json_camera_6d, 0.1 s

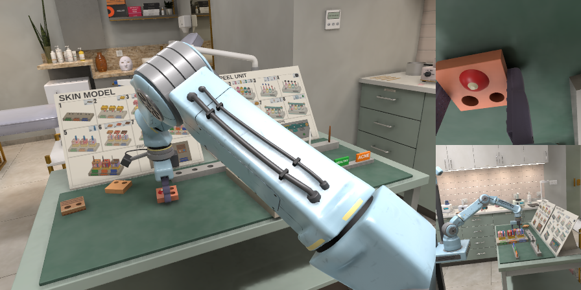R -141 113 827, 7 93 35, -24 -32 92, 55. Camera 409, -7 -94 -34
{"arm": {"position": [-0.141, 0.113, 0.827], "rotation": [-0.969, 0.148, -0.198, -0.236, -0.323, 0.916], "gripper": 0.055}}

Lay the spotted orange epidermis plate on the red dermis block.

{"arm": {"position": [-0.121, 0.086, 0.818], "rotation": [-0.965, 0.154, -0.214, -0.253, -0.321, 0.913], "gripper": 0.047}}
